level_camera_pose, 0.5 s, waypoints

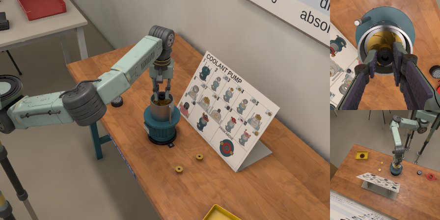R -11 835 988, 0 100 0, -100 0 10, 24. Base. Camera 1809, 0 68 73, 100 0 0
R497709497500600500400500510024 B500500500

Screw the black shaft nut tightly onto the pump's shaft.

R497709497500600500416500446039
